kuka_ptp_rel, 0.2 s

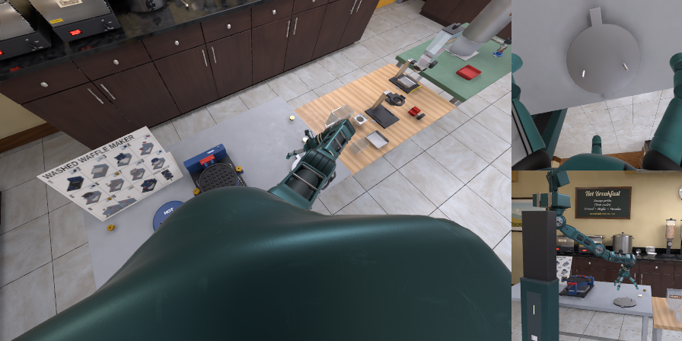R joints 56 51 30 30 -101 67, 385 -390 112, -13 -1 -99, -51 -85 8, 148, tips 0 -108 135, 94 54 138, -95 55 137. Torso joints 779. Base. Camera 89 -18 852, 41 -13 -90, -30 -95 0

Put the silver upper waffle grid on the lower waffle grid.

PTP_REL {A1 1.60, A2 -1.46, A3 2.73, A4 3.86, A5 6.96, A6 15.55}
